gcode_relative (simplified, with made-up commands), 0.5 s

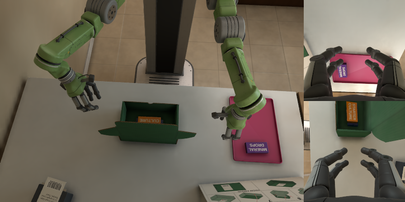R 562 -280 1030, 19 40 -89, 98 0 21, 32, tips 19 -24 147, 18 24 147, -18 24 147, -18 -24 147. L 606 261 966, 0 -1 -100, -100 -5 1, 59, tips 18 37 146, 18 -38 147, -18 -37 146, -18 38 146. Base. Camera 966 -10 1932, -43 -4 -90, -7 100 -1

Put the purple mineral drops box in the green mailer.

T1 G91 G1 X0.1 Y0.4 Z0.1 A0.0 B0.0 C0.0 S32.1
T2 G91 G1 X43.4 Y110.8 Z-11.8 A-0.2 B0.4 C1.4 S59.1
